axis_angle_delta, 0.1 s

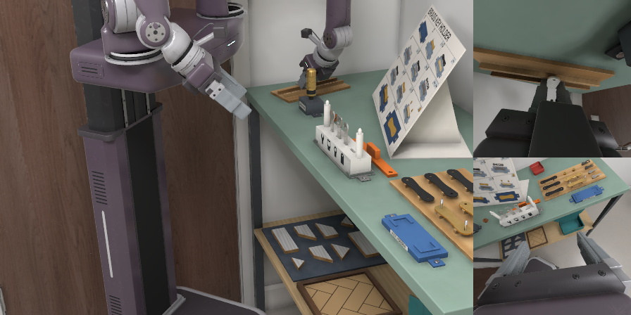R 326 -211 229, 58 40 -71, 54 -84 -3, 94. L 180 457 32, -55 33 -76, -53 -85 2, 21. Base. Camera 976 -1381 737, -45 79 -43, 88 48 -4

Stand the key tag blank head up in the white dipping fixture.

right position: 0.0 0.0 0.0
left position: 0.2 -0.1 1.2; rotation: -0.25 -0.97 0.00 1.8; gripper: 0.0
base: 0.0 0.0 0.0
